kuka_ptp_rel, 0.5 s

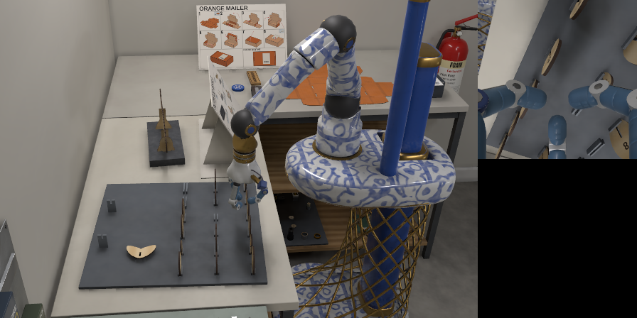R joints -70 31 -38 111 25 46 22, 391 270 106, 1 -1 -100, 100 -6 1, 24, tips 0 -20 132, 17 10 133, -17 10 132. Torso joints 580. Base. Camera 518 1509 1030, -8 -84 -53, -100 9 1

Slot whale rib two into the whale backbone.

PTP_REL {A1 -1.57, A2 1.20, A3 1.20, A4 0.28, A5 0.54, A6 -1.64, A7 1.52}
